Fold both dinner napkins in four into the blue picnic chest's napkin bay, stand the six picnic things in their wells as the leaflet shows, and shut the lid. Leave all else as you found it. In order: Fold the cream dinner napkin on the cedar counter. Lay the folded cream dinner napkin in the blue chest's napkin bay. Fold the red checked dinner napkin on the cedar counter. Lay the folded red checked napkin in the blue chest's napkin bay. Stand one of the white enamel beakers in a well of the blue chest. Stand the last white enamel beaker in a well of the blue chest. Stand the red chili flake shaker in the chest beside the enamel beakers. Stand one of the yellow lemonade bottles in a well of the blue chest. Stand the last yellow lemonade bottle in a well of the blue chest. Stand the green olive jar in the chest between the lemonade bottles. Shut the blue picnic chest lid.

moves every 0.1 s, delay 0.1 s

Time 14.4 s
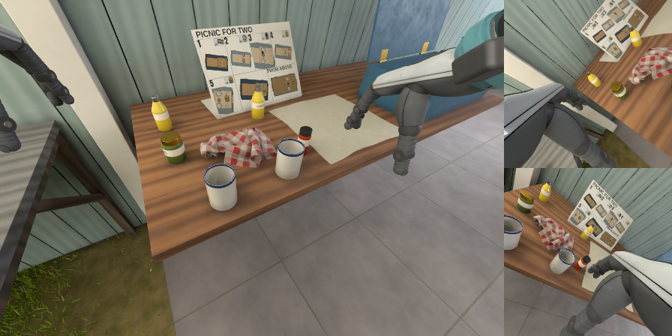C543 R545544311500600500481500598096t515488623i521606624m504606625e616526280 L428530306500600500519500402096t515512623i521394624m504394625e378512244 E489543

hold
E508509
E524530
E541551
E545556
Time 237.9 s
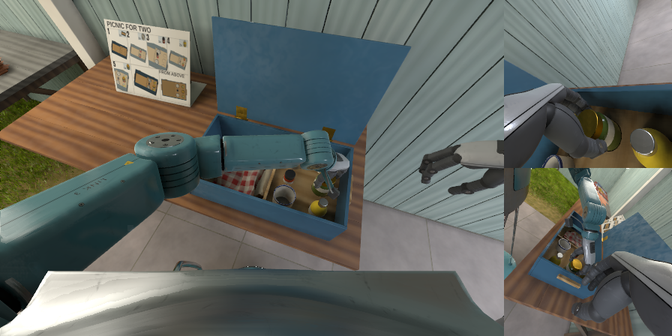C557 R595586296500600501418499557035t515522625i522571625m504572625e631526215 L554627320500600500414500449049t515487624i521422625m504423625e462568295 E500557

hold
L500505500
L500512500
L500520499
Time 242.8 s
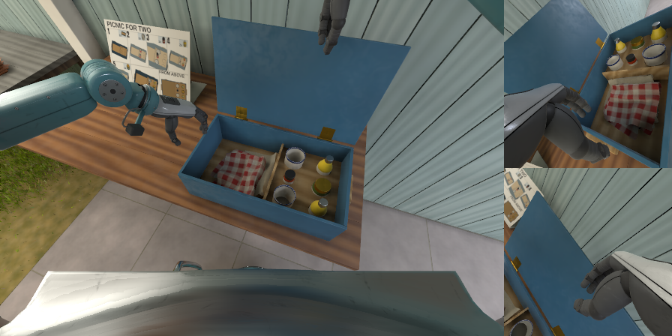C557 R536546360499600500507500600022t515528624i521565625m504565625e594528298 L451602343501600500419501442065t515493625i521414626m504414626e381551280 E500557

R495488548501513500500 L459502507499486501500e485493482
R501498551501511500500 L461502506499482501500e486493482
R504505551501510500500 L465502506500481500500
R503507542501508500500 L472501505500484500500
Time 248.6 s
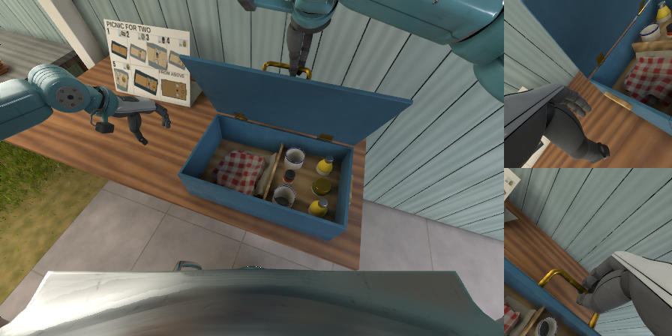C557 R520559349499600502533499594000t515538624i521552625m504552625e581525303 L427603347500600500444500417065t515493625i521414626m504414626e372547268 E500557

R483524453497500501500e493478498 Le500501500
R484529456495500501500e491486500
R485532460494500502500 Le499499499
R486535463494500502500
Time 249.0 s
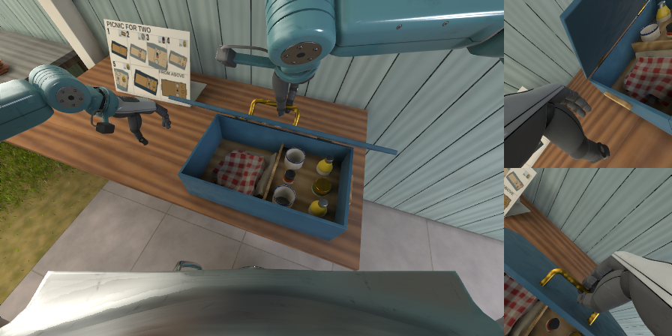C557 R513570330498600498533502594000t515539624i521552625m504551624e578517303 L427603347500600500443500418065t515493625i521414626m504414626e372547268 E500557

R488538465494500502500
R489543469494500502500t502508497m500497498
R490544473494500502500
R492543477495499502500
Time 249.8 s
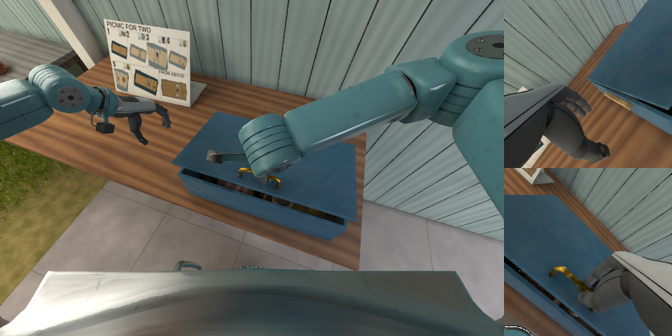C557 R505604307494598484533518593000t515541623i521552625m504550623e570537307 L427603347500600500443500417065t515493625i521414626m504414626e372547268 E500557

R499512496
R499509497499500500500
R499507498t501508498i499491497m501497499
R499506499t501508497i499492497m500499499
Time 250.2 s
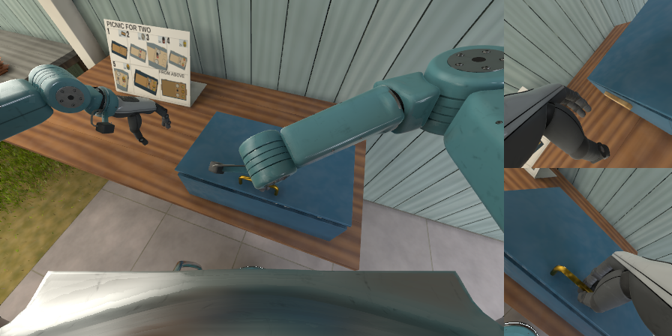C557 R505610306493598482533519592000t515542623i521552625m504550623e569541307 L427603347500600500443500417065t515493625i521414626m504414626e372547268 E500557

R500505499
R500505499m500499500
R500505499499500500500
R500504499i499493497
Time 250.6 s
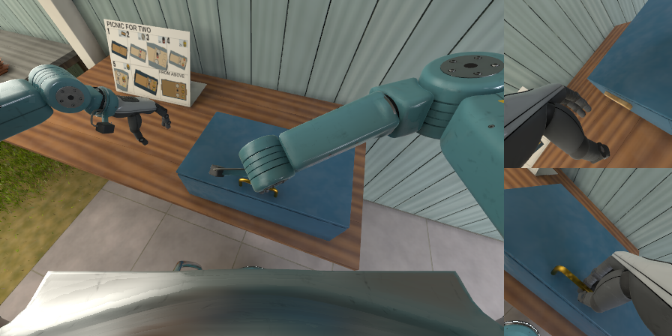C557 R504612306493598481533520592000t515542623i521552625m504550623e569543306 L427603347500600500444500417065t515493625i521414626m504414626e372547269 E500557

R500502499
hold
R500500500i500493498
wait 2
Rt501504499i499496499
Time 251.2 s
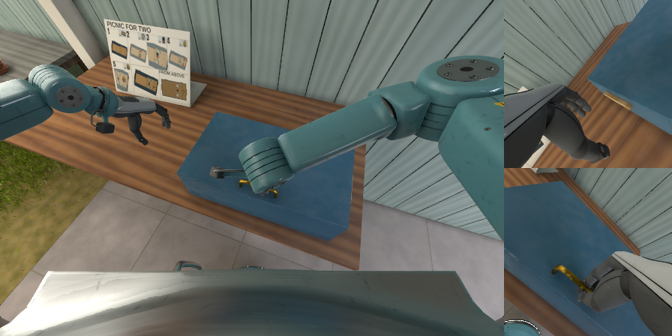C557 R504613305493598481533521592000t515542623i522552626m504550624e569544306 L427603347500600500444500417065t515493625i521414626m504414626e372547269 E500557

R500499500t499500500i499500500m500500501
Rt500499500i499501499m500501500
Rt500499500i500502500m500502500
Rt500498499i500502499m500503499
R500499500t500497500i500503500m500504500
R500495501t500490501i500510500m500511501
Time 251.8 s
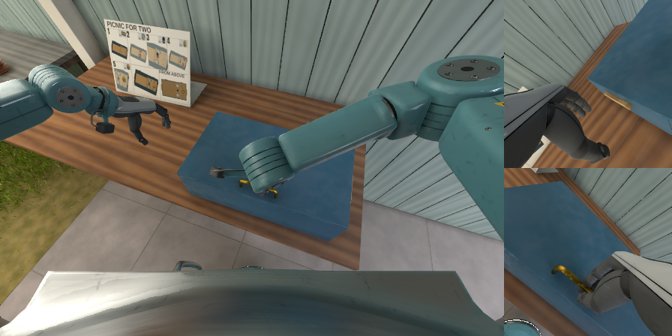C557 R504613305493598481533521592000t515540623i521554626m504551624e569544306 L427603347500600500443500417065t515493625i521414626m504414626e372547269 E500557

R500489501t500487501i500512500m500514501
R501480502t500490501i500510500m500512501
R502475503500498500500t500494501m500507501e507482501
R507480504502491501500e513482498
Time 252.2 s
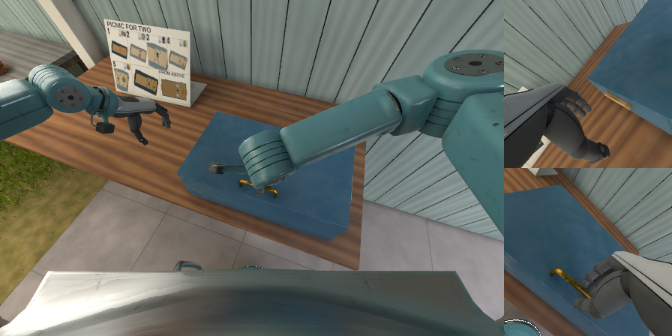C557 R505609306493598481533521592021t515529624i521565625m504564625e569541307 L427603347500600500443500417065t515493625i521414626m504414626e372547269 E500557

R511489505503483501500m500501500e524485496
R515495506503478501500
R516497507504476501500
R516498507504476501500
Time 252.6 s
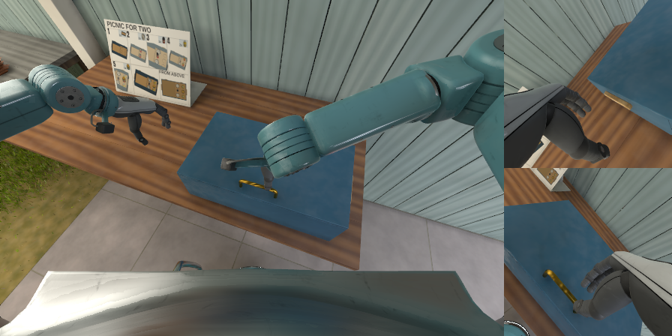C557 R509603308495598483512518598026t515527625i521567625m504567625e578535305 L427603347500600500443500418065t515493625i521414626m504414626e372547269 E500557

R516498506504476501500
R516498506504475501500
R516498507504475502500e536492480
R517498507504476502500
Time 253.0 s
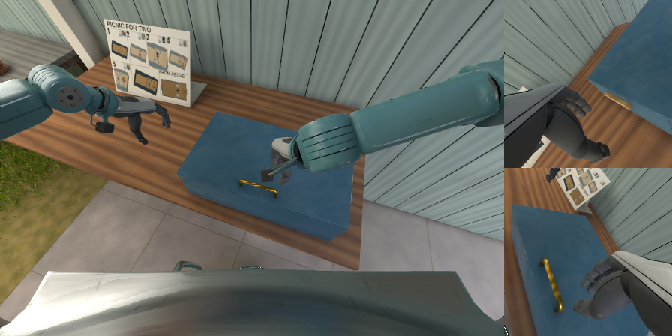C557 R516602311499599488477511597026t515527625i521567625m504567625e593532299 L427603347500600500443500418065t515493625i521414626m504414626e372547269 E500557

R517498507504476501500
R517499506504476501500
R516498507504476501500
R516498506504476501500
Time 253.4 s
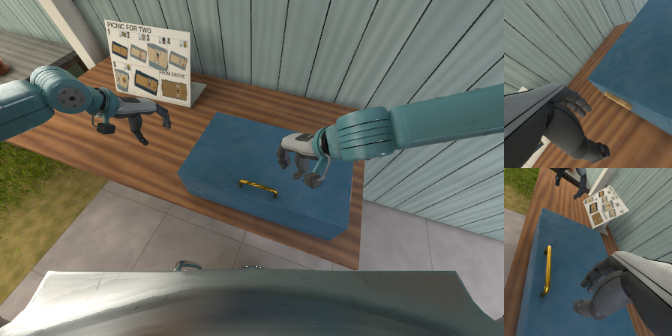C557 R523602314500600494444505583026t515527625i521567625m504567625e606530290 L427604347500600500443500418065t515493625i521414626m504414626e372547269 E500557

R515498505503477501500
R512499505503482501500e509488489
R508499504502488501500e504490494
R504499502501494500500e502495497
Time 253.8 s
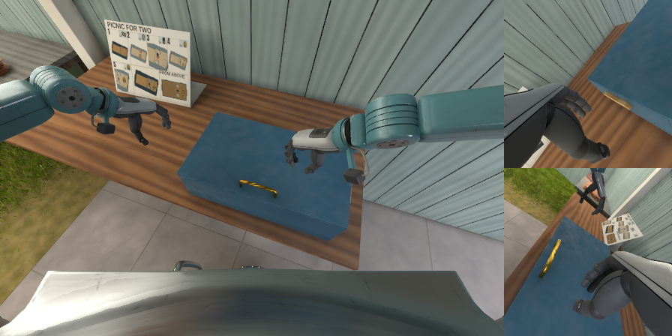C557 R529601317500600499421500561026t515527625i521567625m504567625e613526283 L427603347500600500443500418065t515493625i521414626m504414626e372547269 E500557

hold
hold
hold
hold
hold
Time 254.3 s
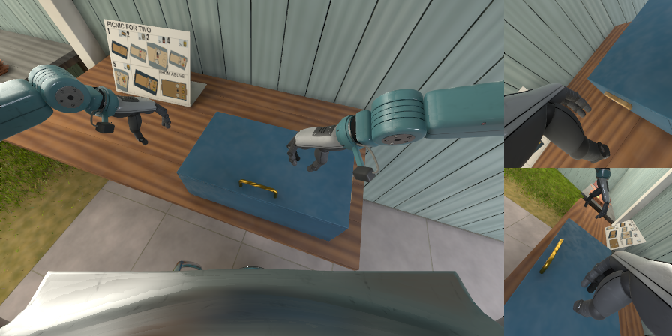C557 R530600317500600500418500557026t515527625i521567625m504567625e614525282 L427603347500600500444500417065t515493625i521414626m504414626e372547269 E500557

R500501500
R500502499
hold
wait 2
R502495498t500495500i500505500m500505500 L498496500
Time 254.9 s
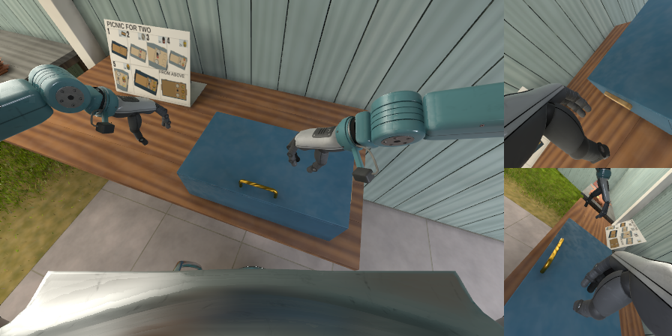C557 R530601317500600500418500557026t515527625i521567625m504567625e614525282 L427603347500600500443500417065t515493625i521414626m504414626e372547269 E500557

R506488495t500489500i500511500m500510500 L495491500
R511478490t500488500i500512500m500511500 L491483500
R516470487i500508500m500508500 L489477500
R518466485 L487474500
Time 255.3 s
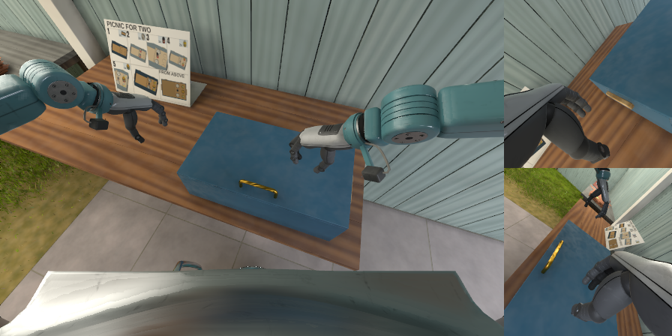C557 R532596315500600500418500557043t515518625i521576626m504576625e617523278 L425599347500600500443500418065t515493625i521414626m504414626e372546268 E500557

R517467485 L487475500
R512475488 L490480501
R507484492 L493488501
R503493497 L496495501
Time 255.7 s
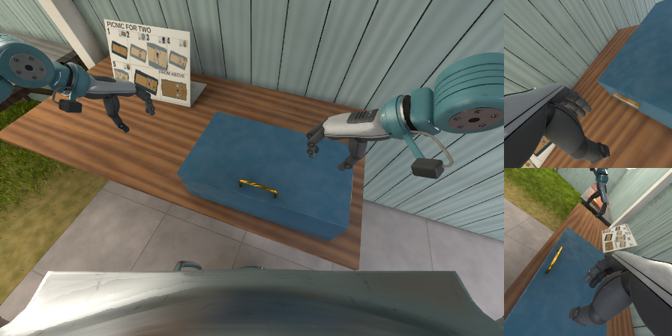C557 R539583309500600500418499557050t515514625i521579626m504579625e624520266 L420589347500600500443500418065t515493625i521414626m504414626e370543266 E500557

hold
R500500500 L500500500
hold
hold
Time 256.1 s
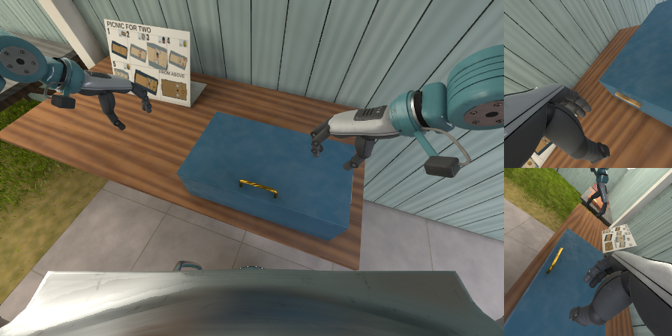C557 R540581308500600500418500557050t515514625i521579626m504579625e625520264 L419588347500600500443500418065t515493625i521414626m504414626e370542265 E500557

hold
hold
hold
hold
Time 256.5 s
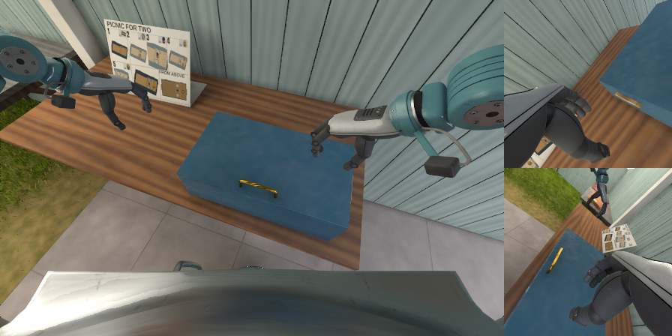C557 R540581308500600500418500557050t515514625i521579626m504579625e625520264 L419588347500600500443500417065t515493625i521414626m504414626e370542265 E500557

hold
hold
hold
hold
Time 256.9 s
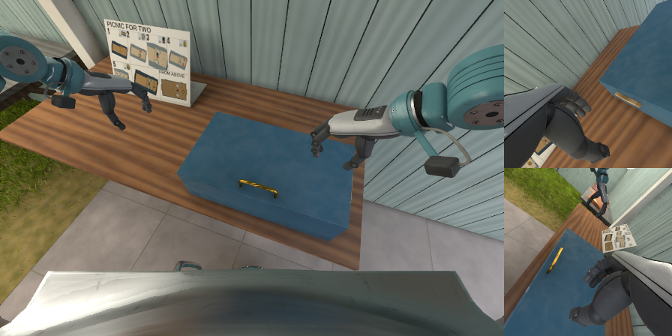C557 R540581308500600500418500557050t515514625i521579626m504579625e625520264 L419588347500600500444500417065t515493625i521414626m504414626e370542265 E500557

done
